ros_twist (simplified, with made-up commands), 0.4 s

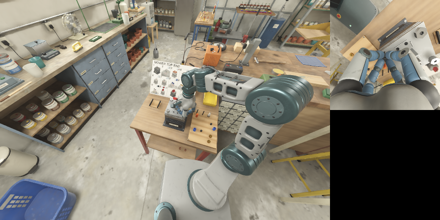R 431 123 185, 0 0 -100, 100 -2 1, 13, tips 0 -16 158, 15 0 157, 0 16 157, -15 0 157. Base. Camera 12 175 748, 60 10 -80, 16 -99 0

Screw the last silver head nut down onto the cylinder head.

twist: {linear: {x: 0.000, y: -0.001, z: -0.001}, angular: {x: 0.00, y: 0.01, z: -2.11}}
gripper: {position: 0.012}
thumb: {thumb_x: 0.000, thumb_y: 0.000, thumb_z: 0.000}
index: {index_x: 0.001, index_y: 0.000, index_z: 0.002}
middle: {middle_x: 0.000, middle_y: 0.000, middle_z: 0.000}
ring: {ring_x: 0.000, ring_y: 0.000, ring_z: 0.000}
cmd_vel: {linear: {x: 0.000, y: 0.000}, angular: {z: 0.000}}
